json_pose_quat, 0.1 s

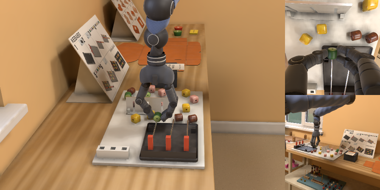R 627 108 64, 0 1 -100, -96 -27 0, 22, tips 0 -23 176, 15 21 177, -15 22 177. Base. Camera 147 1182 651, 41 -82 -40, -90 -43 -4
{"arm": {"position": [0.627, 0.108, 0.064], "rotation": [0.004, -0.796, 0.605, 0.002], "gripper": 0.022, "thumb": [0.000, -0.023, 0.176], "index": [0.015, 0.021, 0.177], "middle": [-0.015, 0.022, 0.177]}, "base": [0.000, 0.000, 0.000]}

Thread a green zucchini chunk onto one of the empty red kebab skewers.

{"arm": {"position": [0.625, 0.113, 0.064], "gripper": 0.007, "thumb": [0.000, -0.012, 0.171], "index": [0.015, 0.012, 0.175], "middle": [-0.015, 0.013, 0.174]}}
